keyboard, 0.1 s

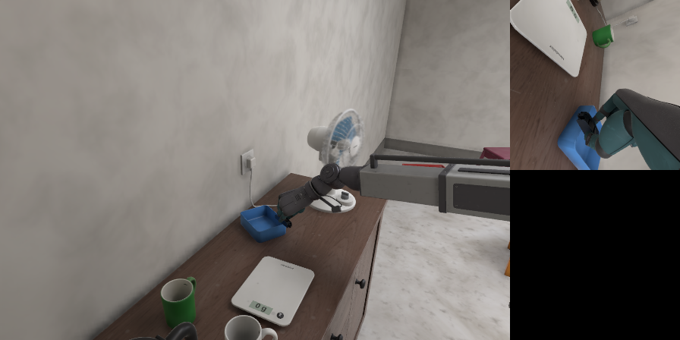R 91 600 933, -27 82 50, -88 0 -47, 0, tips 16 34 122, 17 61 122, 7 32 70, -8 28 65, -17 31 57. Camera 689, -1 41 91, 100 1 0

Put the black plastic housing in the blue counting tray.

> a16 f1 w13 q3
